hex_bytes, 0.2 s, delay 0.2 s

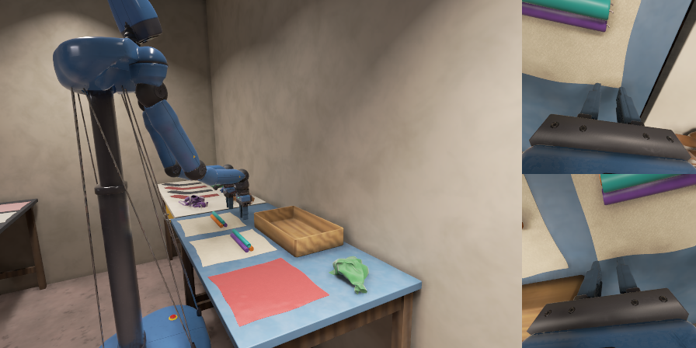R -112 493 1524, 0 100 0, -41 0 91, 29. L -211 494 1735, 0 100 0, -41 0 91, 30. Base. Camera 541, -1 17 99, 100 4 0

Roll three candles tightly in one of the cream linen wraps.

7FE801843800800800AFE7F77F5832800800800ADE800800800
